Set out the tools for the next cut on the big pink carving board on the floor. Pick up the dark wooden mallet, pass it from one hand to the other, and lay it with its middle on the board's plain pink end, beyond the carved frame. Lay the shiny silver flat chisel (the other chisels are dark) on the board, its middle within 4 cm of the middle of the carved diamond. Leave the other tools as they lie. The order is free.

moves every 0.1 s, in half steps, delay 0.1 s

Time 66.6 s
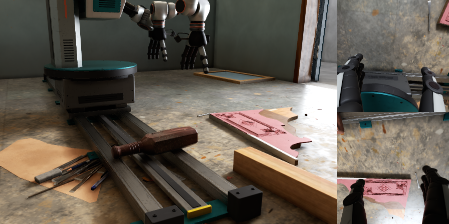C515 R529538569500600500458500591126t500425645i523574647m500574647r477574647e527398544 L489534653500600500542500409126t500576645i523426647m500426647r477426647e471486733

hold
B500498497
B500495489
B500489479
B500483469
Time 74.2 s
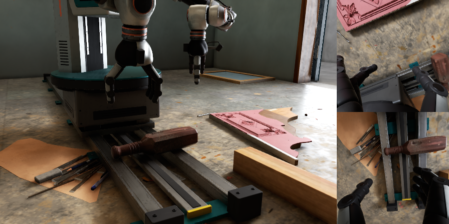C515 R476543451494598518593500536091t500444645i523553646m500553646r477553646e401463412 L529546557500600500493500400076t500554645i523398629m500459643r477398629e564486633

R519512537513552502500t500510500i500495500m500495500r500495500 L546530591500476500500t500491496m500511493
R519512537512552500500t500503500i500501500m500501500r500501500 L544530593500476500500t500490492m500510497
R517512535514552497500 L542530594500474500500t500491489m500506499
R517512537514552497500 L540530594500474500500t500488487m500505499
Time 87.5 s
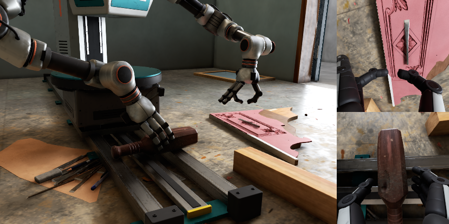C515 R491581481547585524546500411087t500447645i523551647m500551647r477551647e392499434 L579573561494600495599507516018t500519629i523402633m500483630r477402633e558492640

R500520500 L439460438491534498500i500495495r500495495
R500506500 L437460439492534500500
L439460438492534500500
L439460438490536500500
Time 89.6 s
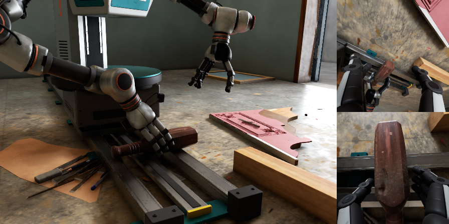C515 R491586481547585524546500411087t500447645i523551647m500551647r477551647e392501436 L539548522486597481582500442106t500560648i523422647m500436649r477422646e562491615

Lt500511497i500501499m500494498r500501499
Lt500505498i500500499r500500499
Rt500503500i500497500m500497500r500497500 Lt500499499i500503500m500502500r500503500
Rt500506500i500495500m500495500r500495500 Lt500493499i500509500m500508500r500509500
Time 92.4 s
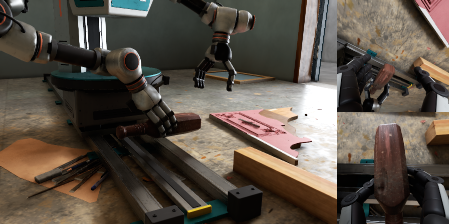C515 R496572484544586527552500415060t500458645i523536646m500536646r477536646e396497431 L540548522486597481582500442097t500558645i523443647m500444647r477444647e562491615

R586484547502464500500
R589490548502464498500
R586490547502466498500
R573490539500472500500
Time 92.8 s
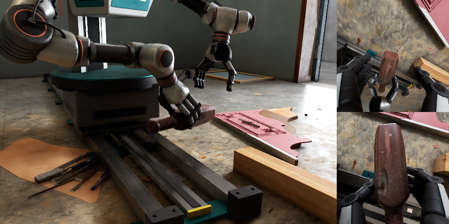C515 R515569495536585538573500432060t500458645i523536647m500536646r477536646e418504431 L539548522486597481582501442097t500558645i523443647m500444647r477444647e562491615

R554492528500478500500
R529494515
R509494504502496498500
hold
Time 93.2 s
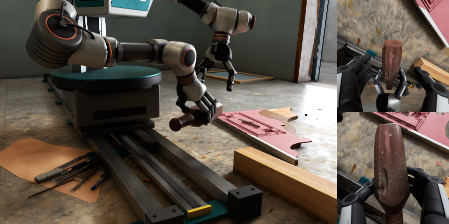C515 R524569500530586542582500442060t500458645i523536647m500536646r477536646e433507433 L539548522486597481582501442097t500558645i523443647m500444647r477444647e562491615

hold
L489518484t500495500i500502500m500502500r500502500
L476538468498500500500t500492500i500504500m500504500r500504500
L471546463t500494500
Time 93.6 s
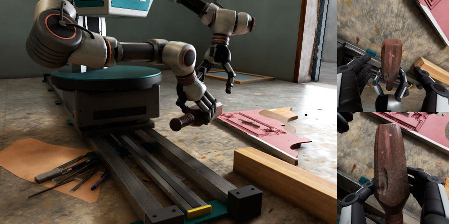C515 R524568500530585543582500443060t500458645i523536646m500536646r477536646e433507433 L538551519486597481582501442094t500556645i523444647m500444647r477445647e561492614

L475546466498500500500t500497500i500504500m500504500r500504500
L479548473i500504500m500504500r500504500
L486546482i500504500m500504500r500504500
L490540488t500498500i500504500m500504500r500504500
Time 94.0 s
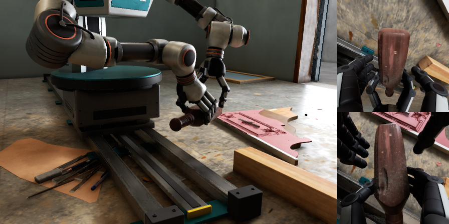C515 R524568500530585543582500443060t500458645i523536647m500536646r477536646e433507433 L533561512485597480582501442085t500552645i523449647m500449647r477449647e557498606

L494536491t500497500i500504500m500505500r500504500
L497522494t500497500i500504500m500505500r500504500
Lt500497500i500505500m500505500r500504500
Lt500497500i500505500m500505500r500505500
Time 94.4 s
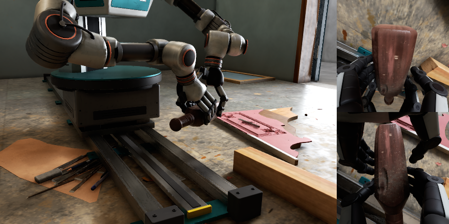C515 R524568500530585543582500443060t500458645i523536646m500536646r477536646e433507433 L531568511485597480582500442078t500550645i523453647m500455647r477454647e554501604

Lt500496500i500505500m500505500r500505500
Lt500496500i500505500m500505500r500505500
Lt500496500i500505500m500499500r500505500
Lt500496500i500500499m500499500r500499500
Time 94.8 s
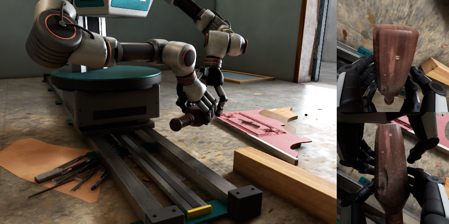C515 R525568500530585543582500443060t500458645i523536646m500536646r477536646e433507433 L531567511485597480582500442071t500547645i523458647m500458647r477458647e554501604

Lt500495500i500499500
Lt500495500
Lt500495500
Lt500495500
Lt500495500
Lt500495500
Li500503500m500503500r500503500
Lt500487497i500508499m500508499r500508499
Lt500478495i500513499m500513499r500513499
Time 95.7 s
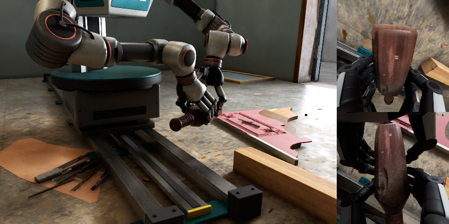C515 R524568500530585543582500443060t500458645i523536646m500536646r477536646e433507433 L531567511485597480582500442062t500537645i523458647m500458647r477458647e554501604

Lt500475493i500514498m500514498r500514498
Lt500474493i500516498m500516498r500515498
Lr500515498
hold
R500500500t500520497i500489499m500489499r500489499
Rt500507500i500496500m500496500r500496500
Rt500499500i500501500m500501500r500501500
Rt500499500i500501500m500501500r500501500 L500498500498500500500
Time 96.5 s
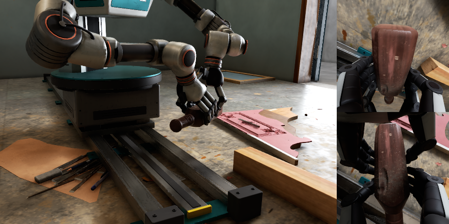C515 R524569500530585543582500443062t500457645i523537647m500537647r477537647e433507433 L531568511485597480582500442060t500537645i523458646m500458646r477458647e554501604

Rt500499500i500502500m500502500r500502500
Rt500498500i500502500m500502500r500502500
Rt500495500i500507500m500507500r500507500
Rt500491500i500510500m500510500r500510500
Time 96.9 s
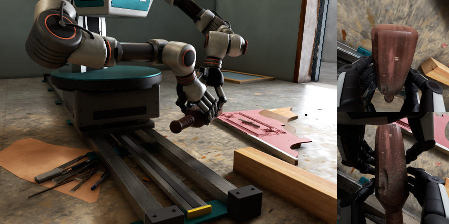C515 R524568500530585543582500443065t500455645i523539647m500539647r477539647e433507433 L531568511485597479582500442060t500537645i523459646m500459646r477459647e554501605

Rt500493500
Rt500497500
hold
Rt500501500
R500496498
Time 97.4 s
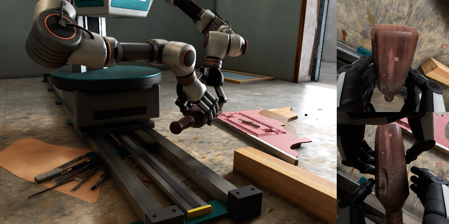C515 R524568500530585543582500443082t500449645i523548647m500548647r477548647e433507433 L531568511485597479582500442060t500537645i523459646m500459646r477459647e554501605

R492476487e497482482
R483454477e486466468
R475438466
R469430457 L504496501500498500500
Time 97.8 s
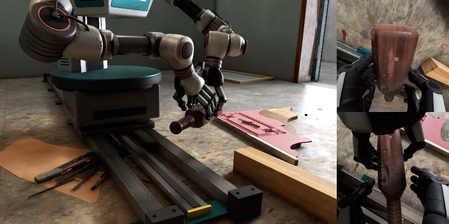C515 R522561497531585543582499443081t500449645i523548647m500548647r477548647e432503429 L531568511485597479582500442060t500537645i523459646m500459646r477459647e554501605

R463434446500500502500 L523498506500490500500
R458442437 L549500511498480500500
R452448430 L570502517498472502500
R452454430 L585502521498468502500
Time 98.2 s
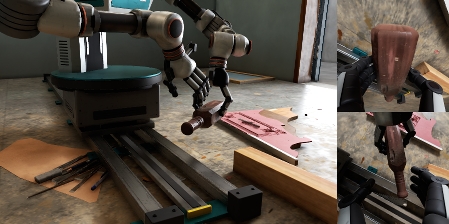C515 R514549486530585542582500442081t500449645i523548647m500548647r477548647e422490420 L537568512487597478586500449060t500537645i523459646m500459646r477459647e554501607

R460464440 L587504520498466500500
R469474455 L588504522498464500500
R483486477 L589502520498464500500
R495494493 L589502520498466498500
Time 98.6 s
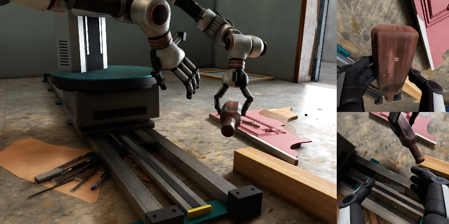C515 R505540472530585543582500442081t500449645i523548647m500548647r477548647e411474414 L558570517493596475597501476060t500537645i523459646m500459647r477459647e556500613

L587504520498466498500
L588502522498464498500
L588502522498464498500
L587502520498466498500
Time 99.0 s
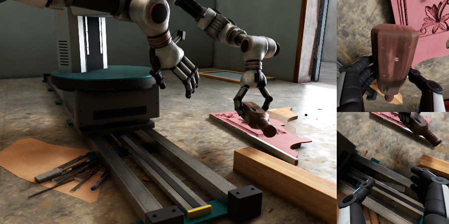C515 R505540472530585543582500442081t500449645i523548647m500548647r477548647e410473413 L578571521501596473600500503060t500537645i523459646m500459647r477459647e557498616

L585506519498466498500
L581510517498468498500
L559526513498476498500
L536540509498486498500
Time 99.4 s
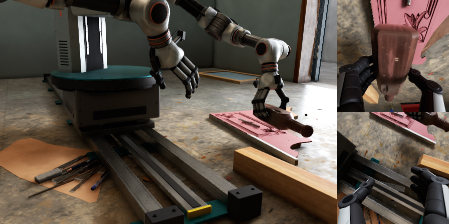C515 R505540472530585543582500442081t500449645i523548647m500548647r477548647e410473413 L597574525507596473596500528060t500537645i523459646m500459647r477459647e558497614

L517546503500494498500
L504542501500498498500
L498532498
L498524500
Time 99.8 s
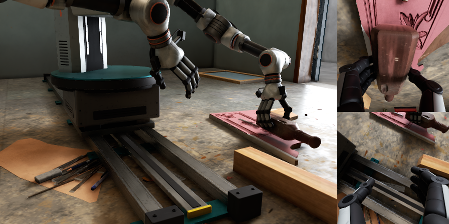C515 R505540472530585543582500442081t500449645i523548647m500548647r477548647e410473413 L600585526509596473595500532060t500537645i523459646m500459647r477459647e556500609

R500500500 L500518498
L500514498
L500506500
L498504502
